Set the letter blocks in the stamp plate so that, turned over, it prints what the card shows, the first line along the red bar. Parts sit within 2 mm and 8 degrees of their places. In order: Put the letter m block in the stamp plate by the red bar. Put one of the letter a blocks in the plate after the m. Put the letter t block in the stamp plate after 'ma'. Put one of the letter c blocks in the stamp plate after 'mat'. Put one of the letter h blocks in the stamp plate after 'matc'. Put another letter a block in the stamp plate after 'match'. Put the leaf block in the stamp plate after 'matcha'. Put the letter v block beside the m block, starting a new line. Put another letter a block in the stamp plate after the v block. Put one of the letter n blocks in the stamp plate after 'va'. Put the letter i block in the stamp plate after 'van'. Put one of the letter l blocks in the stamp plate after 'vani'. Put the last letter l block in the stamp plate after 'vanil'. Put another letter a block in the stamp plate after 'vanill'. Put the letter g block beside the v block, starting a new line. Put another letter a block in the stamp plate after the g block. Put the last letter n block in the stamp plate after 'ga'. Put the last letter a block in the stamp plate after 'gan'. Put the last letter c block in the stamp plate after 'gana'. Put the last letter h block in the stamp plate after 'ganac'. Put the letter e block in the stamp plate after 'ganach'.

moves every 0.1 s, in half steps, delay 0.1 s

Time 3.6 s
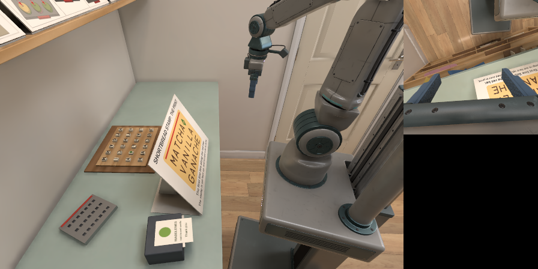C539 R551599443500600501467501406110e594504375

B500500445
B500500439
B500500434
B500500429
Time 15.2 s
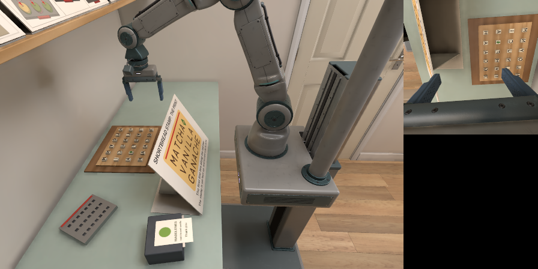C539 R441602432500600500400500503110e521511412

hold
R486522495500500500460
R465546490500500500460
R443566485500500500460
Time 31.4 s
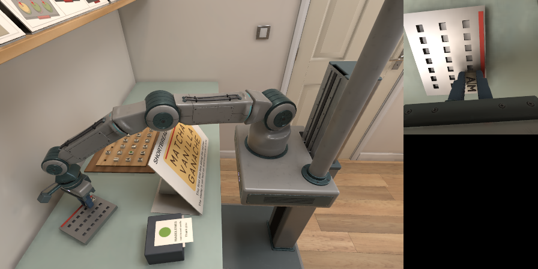C539 R388671361502600499409502541028e467582379

hold
hold
R500496500
R502484502
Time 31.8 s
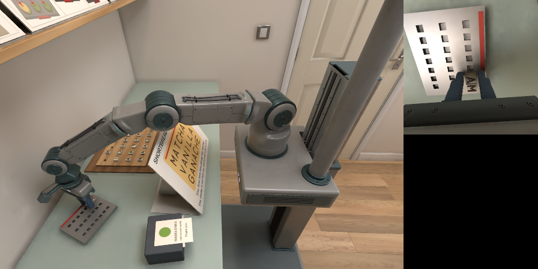C539 R388671360502600499409502541026e467582379

R505472512
R508470536500498500500
R513474561500494500500
R516478585500492502500
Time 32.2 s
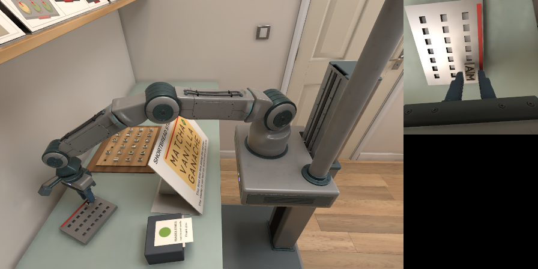C539 R390665370502600499408502538026e468573383

R521482599500490502500
R524488607502490502500
R524490609502490500500
R524492609500490500500
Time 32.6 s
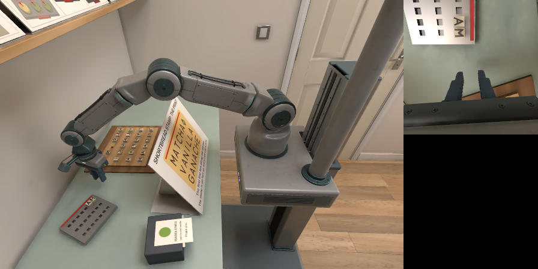C539 R394663390501600500405501532026e471561394

R524494609500490502500
R522496609502490502500
R522496607502490500500
R524500609500488500500
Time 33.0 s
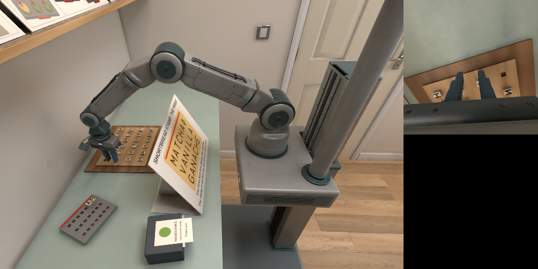C539 R400662416500600500403500524026e473555407

R522500609500490502500e514486569
R524500609502490502500
R524502607502490502500
R524504607500490500500
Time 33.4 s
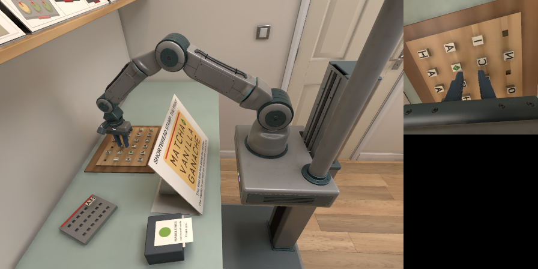C539 R405662440499600501401498516026e476553421

R522504609500490500500
R522508609500490502500
R521510601500490502500
R519512589502488502500
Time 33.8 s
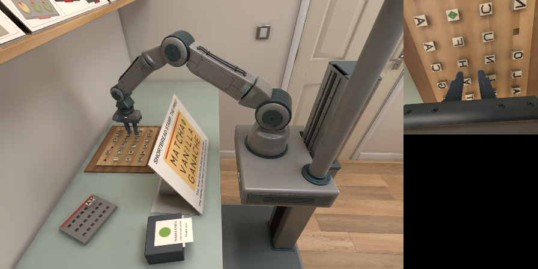C539 R409664460498600501400498509026e479555434

R514514571502490502500
R510516548500494500500
R505516528500496500500
hold
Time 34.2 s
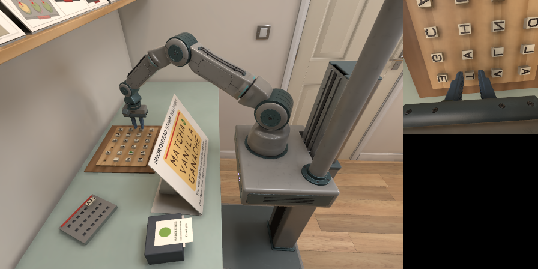C539 R412667472497600501400497503026e480559441

hold
hold
R502500500
R502504500
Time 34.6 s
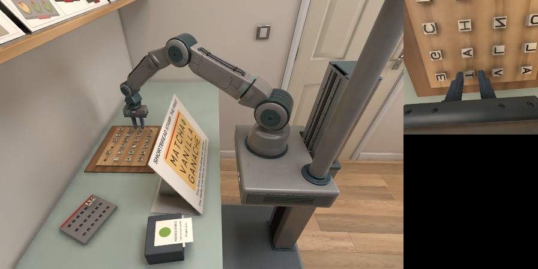C539 R412667472497600501400497503026e480559441

R504514500
R504522500
R502522500
R500514500
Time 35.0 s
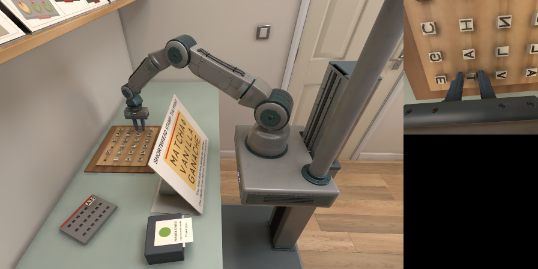C539 R413671472497600501400497503026e479561441

R500506500
hold
R500500500
hold
R500500500500502500486
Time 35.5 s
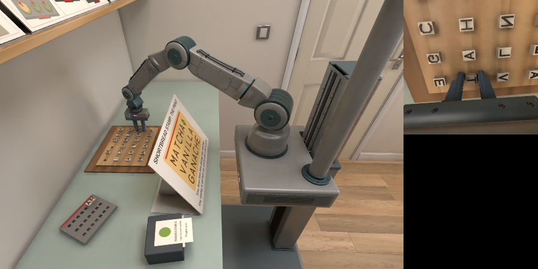C539 R412672472497600501400497503026e479561442

hold
R500500500500500500500
hold
R500494500
R500480500500500500490
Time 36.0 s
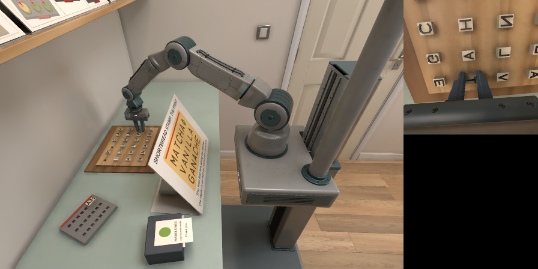C539 R412672472497600501400497504019e479561441

R500468492
R494464470500502500500
R487468445500506498500e500476470
R482472419500508498500
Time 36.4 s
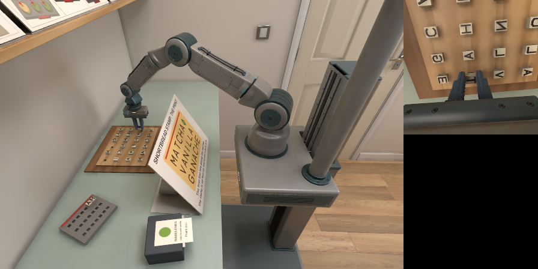C539 R412665468497600501400497505019e480556438

R479480403500510500500
R474482389500510500500
R474488383500510500500
R474490383500510500500
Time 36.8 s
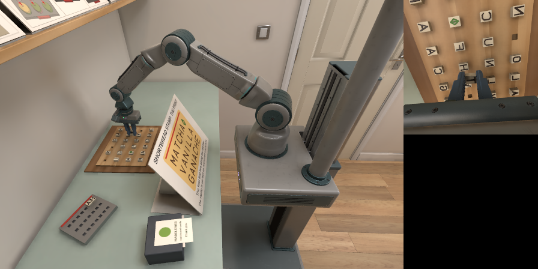C539 R406661446498600501401497512019e477552424

R474494383500510500500
R474496383500512500500
R474498383498512500500
R474498383498510500500
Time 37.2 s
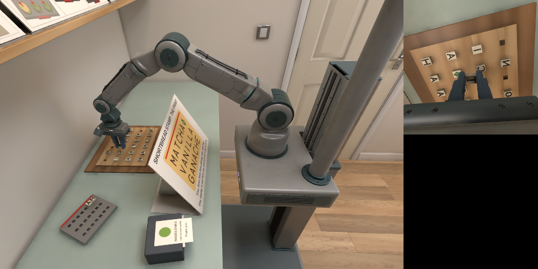C539 R401660420498600502402497521019e475553409

R474498383500510500500e489518440
R474500383500510500500
R474504383500510500500
R474504383500510500500
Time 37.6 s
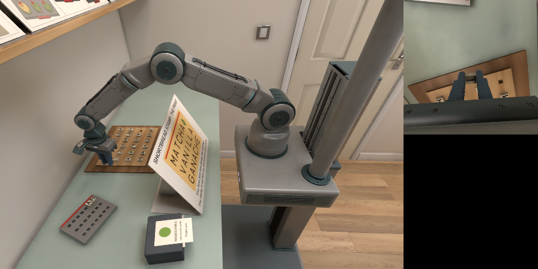C539 R394660392498600501404498529019e472558395

R474506383500510500500
R474508387498510502500
R475512395498510502500
R479514411500510500500
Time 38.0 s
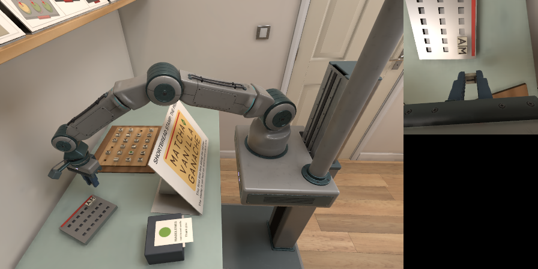C539 R388661367497600501407497536019e470569382

R484516431500510500500
R490518454
R493516474
R497508490500502500500
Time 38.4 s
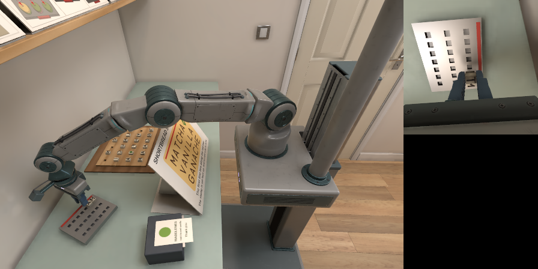C539 R386665357498600502409497541019e469580376

hold
hold
hold
R500510502
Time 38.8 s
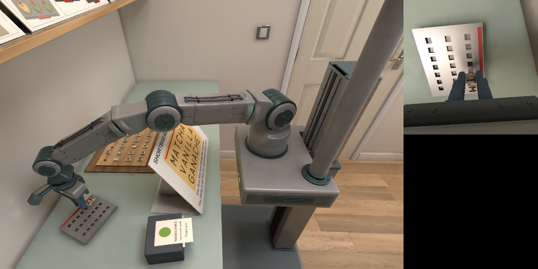C539 R386665356498600502409497541019e469580376

R500518502
R500522502
R500518502
R500520502
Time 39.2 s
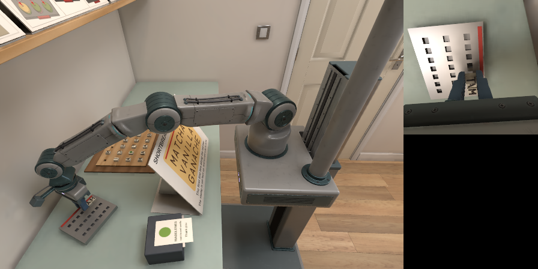C539 R386669356498600502409497541019e468583376

R500518500
R500512500
hold
hold
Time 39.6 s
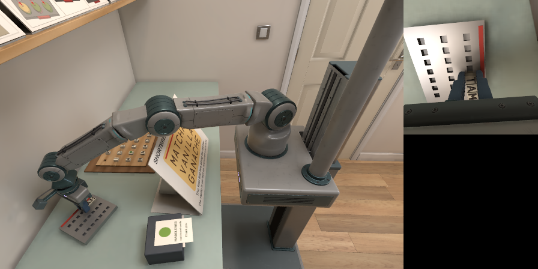C539 R386672356498600502409497541019e468584376

R500502500500500500514
R500502500500500500507
hold
hold
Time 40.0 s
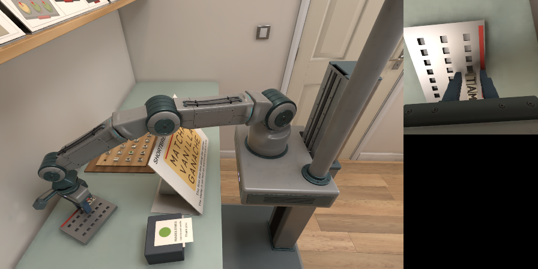C539 R386672356498600502409497541026e468584376

R500492502
R500478502
R503468514500498500500
R506466538500494500500
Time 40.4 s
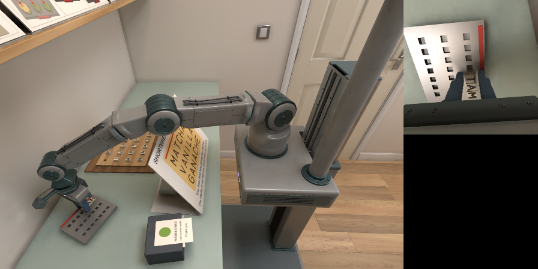C539 R386668357498600502409497541026e468581376

R509470566498490502500
R512478585498488502500
R515484597500486502500
R515488601500484500500
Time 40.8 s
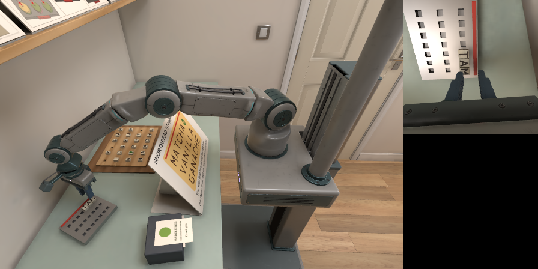C539 R388663372496600501406496534026e470567385

R515492601500484500500e505460566
R515496601500486502500
R513498601498486502500
R515500601498484500500
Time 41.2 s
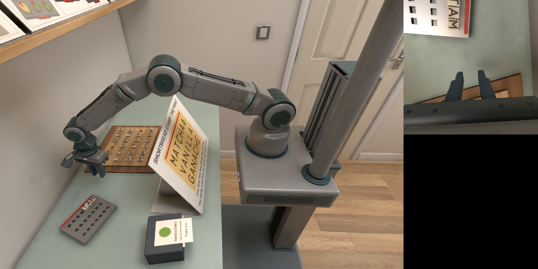C539 R391662394495600500403495523026e471559399

R515504601500484502500
R515506601500486502500
R513508593500486502500
R510514584498486500500
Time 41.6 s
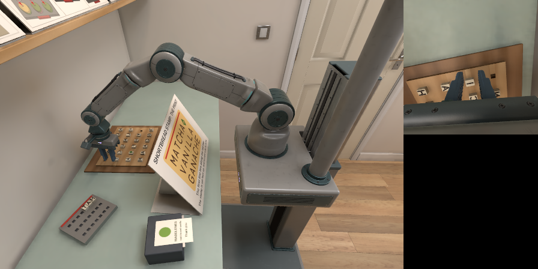C539 R395663418494600499401494511026e473557412

R509518564498488500500
R506520542500492500500
R503516522500496502500
hold
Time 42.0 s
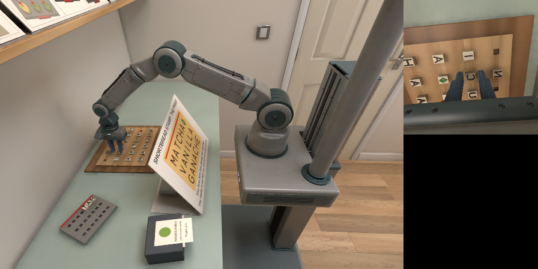C539 R396667428493600498400494504026e473559419

R500502502500500500500
hold
hold
R500510500
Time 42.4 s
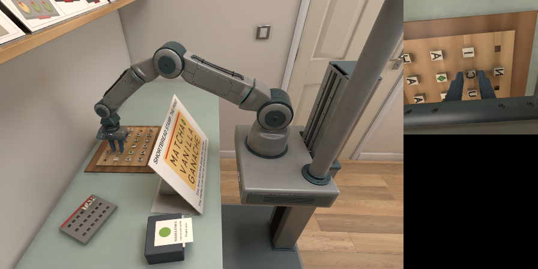C539 R396667429493600498400494504026e472560419

R500518500
R500520500
R500516500
R500510500
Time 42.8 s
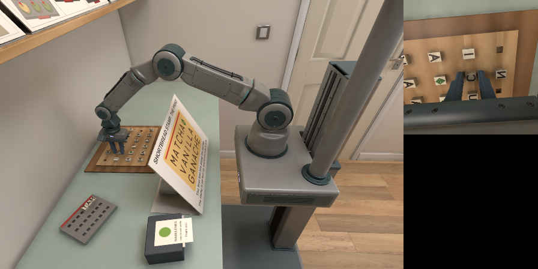C539 R396671429494600498400494504026e471562419

hold
hold
hold
R500498500500500500486
hold
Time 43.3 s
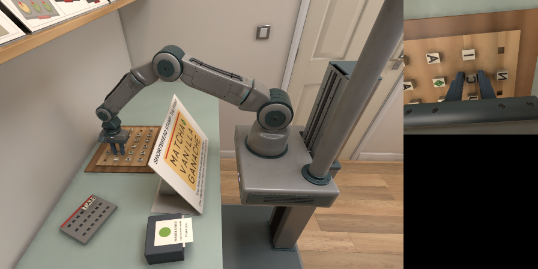C539 R396672429493600498400494504020e471562419

R500500500
hold
R500492500
R500478500
R499466488500502500490
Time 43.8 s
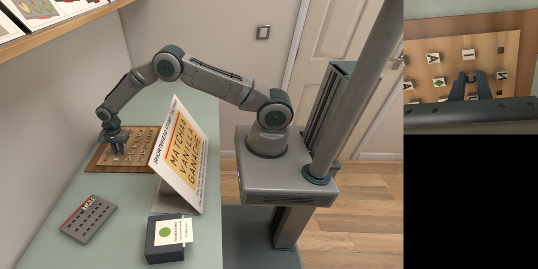C539 R396671429494600498400494504019e472561419

R496460468500504500500
R491462442500508498500
R488470419500512498500
R483478399500514500500
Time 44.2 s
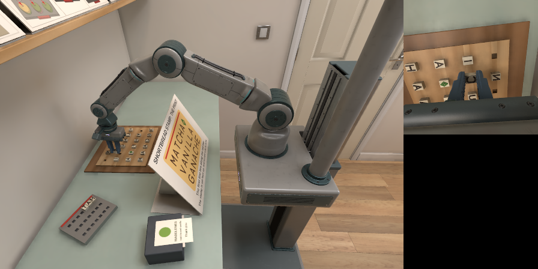C539 R394662417494600498401494510019e473557412

R482486389500516500500e499502438
R482490385500516500500
R482494387500514500500
R482498385500514500500
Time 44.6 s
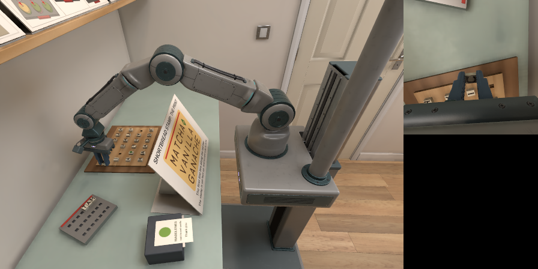C539 R391660396494600498402494520019e472559397

R482502385500514500500
R482506385500514500500
R482508389500516502500
R485512399500516502500
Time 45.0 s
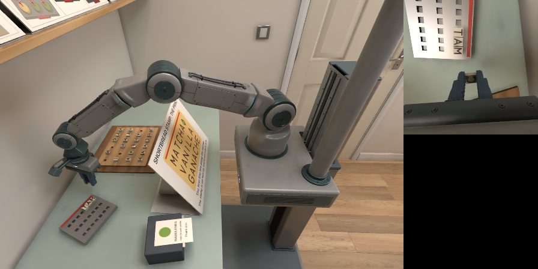C539 R386660368493600500406494532019e470568383

R486514415498514500500
R489518437498512500500
R492522460500508500500
R497516478
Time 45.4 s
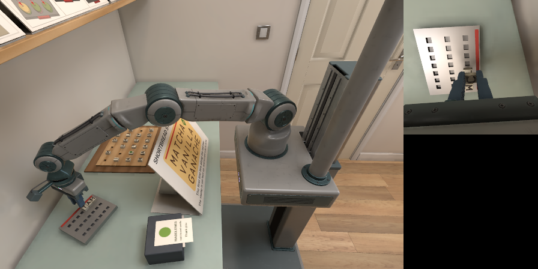C539 R384664353493600500409494540019e469579375

R500508492
hold
hold
hold
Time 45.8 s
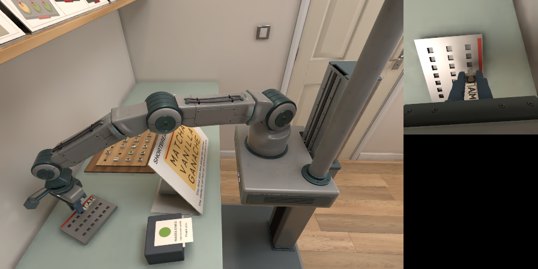C539 R384665352493600500409494541019e469581374

R500508502
R500518502
R500522502
R502520502
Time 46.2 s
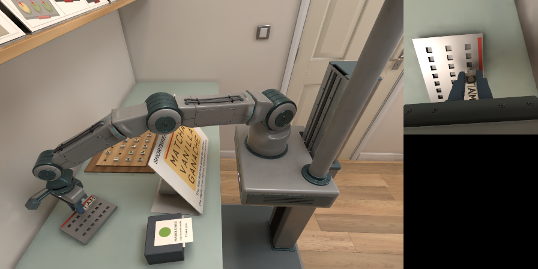C539 R384668352493600500409494541019e469582374

R502518502
R500518500
R500512500500502500500
hold
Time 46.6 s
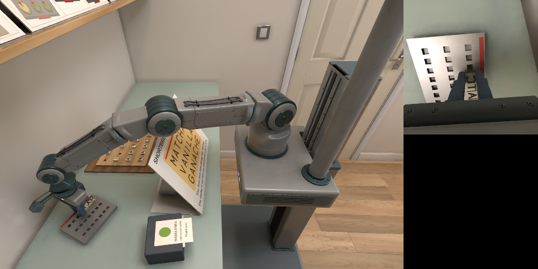C539 R384671352493600500409494541019e468584374

hold
R500504500500500500515
R500504500500500500507
hold
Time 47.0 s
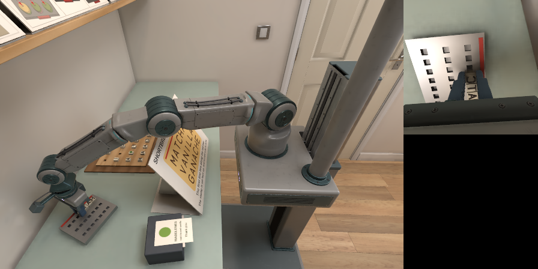C539 R384672352493600500409494541031e468584374

hold
R500498500
R500486502
R502472506
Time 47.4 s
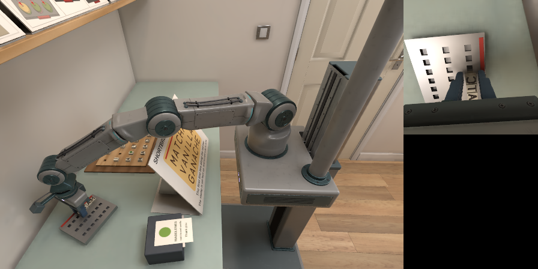C539 R384671353493600500409494541026e469583374

R507466528500496500500
R515472551498494500500
R522478577498492502500
R527482595498490502500e509424558
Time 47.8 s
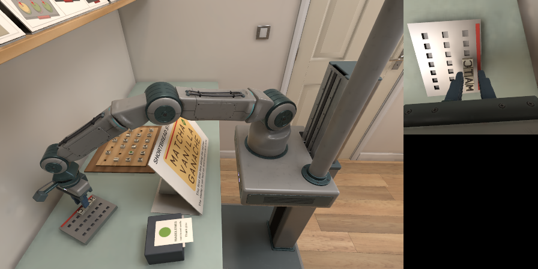C539 R388665365492600499407493537026e470570379

R529486603498488500500e510434568
R530490607498488500500e510444568
R530492607498488500500e511452565
R529494605498488500500e512462567
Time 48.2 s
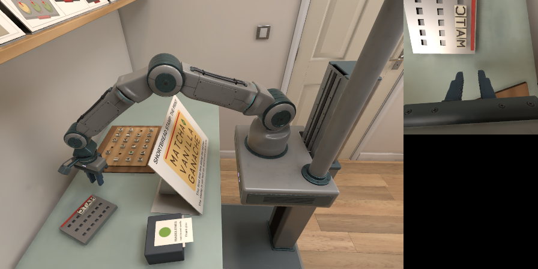C539 R393663386492600497405493529026e473557394

R530496605500488500500e514468569
R530498607500488502500
R530500607498488500500
R530500607498490500500
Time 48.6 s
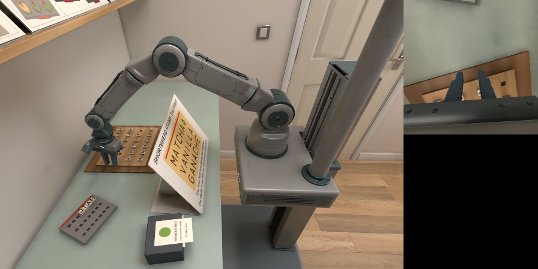C539 R401662411492600495402493520026e476551409

R530504607498490500500
R530504607498488500500
R530506607498488500500
R529510605498488500500
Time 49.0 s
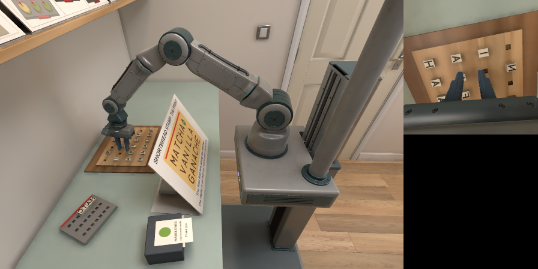C539 R407664435492599493401492511026e479550424

R525512591498488500500
R520514573498490502500
R515516551498492502500
R510516534
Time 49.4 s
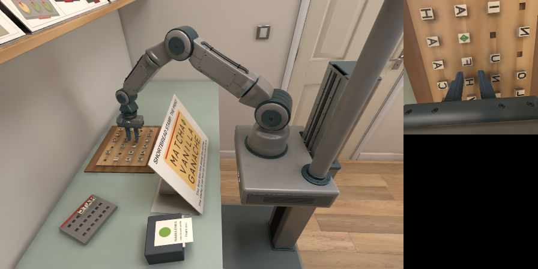C539 R411666448491599491400492505026e482552436

R503510516500498500500
hold
R500500498
hold
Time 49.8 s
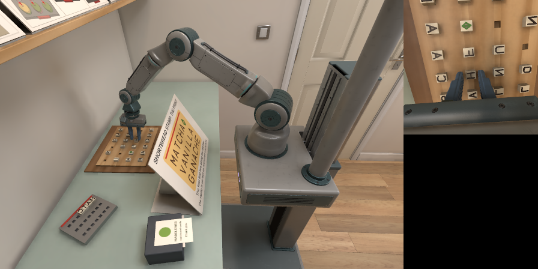C539 R412668450491599491400492504026e482553437

R500502500
R500508500
R498516500
R498520498
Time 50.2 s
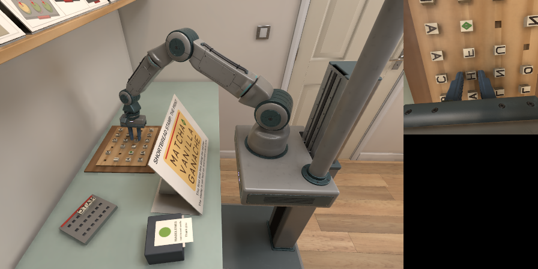C539 R411669450491599491400492504026e481554437

R500516500
R500508500
hold
hold
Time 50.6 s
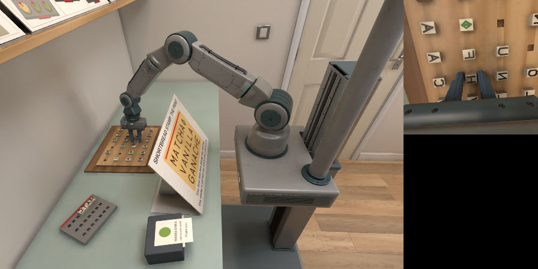C539 R411672450491599491400492504026e480555437

R500500500500500498486
hold
hold
hold
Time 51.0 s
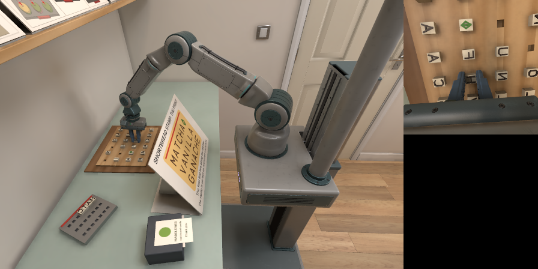C539 R411672450492599491400493504019e480556437

R500498500
R500486500500500500490
R500472496
R495464478500504500500
R488464455500506500500e505476474
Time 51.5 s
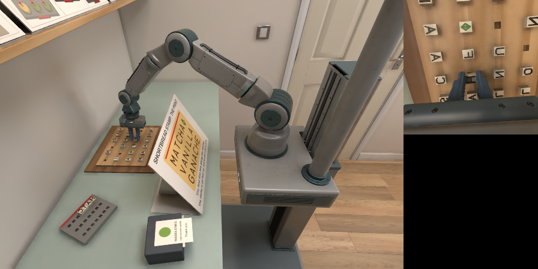C539 R410666447492599491400492506019e481552436

R480470429500508500500e498478460
R475476409500510500500e489484444
R470482393500512500500e484490433
R468486386500512500500e482498429
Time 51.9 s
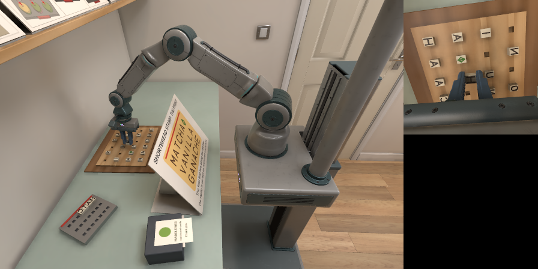C539 R405661430491599491401492512019e479549424

R468490384500510500500e482504429
R468494384500510500500
R466496384500512500500
R466498384500512500500
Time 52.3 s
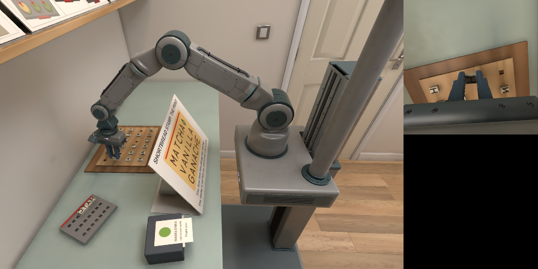C539 R398660404491599492402492520019e476551408

R468498384500512500500
R468500384500512500500
R466502384500512502500
R468506386500510502500
